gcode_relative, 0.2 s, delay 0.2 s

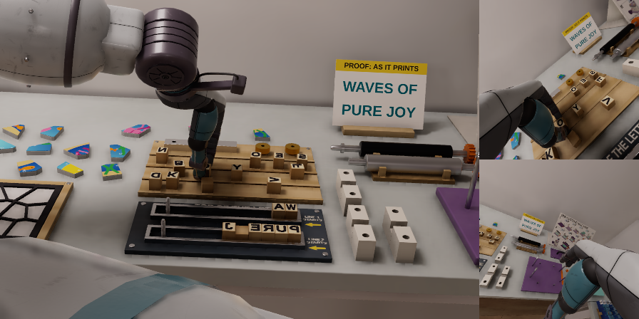R 774 -385 313, 0 0 -100, 100 0 0, 119, tips 21 -14 152, 30 130 154, 6 130 155. L 869 108 33, 0 0 -100, -99 -17 0, 8, tips 21 -38 153, 23 -78 155, 9 -55 93. Camera 26 -273 502, 84 32 -45, 37 -93 5

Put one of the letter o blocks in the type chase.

T2 G91 G1 X-1.9 Y-1.3 Z13.7 A-0.1 B-0.2 C0.3 S0.0
T2 M100 (middle) 0.0 -0.2 -2.7
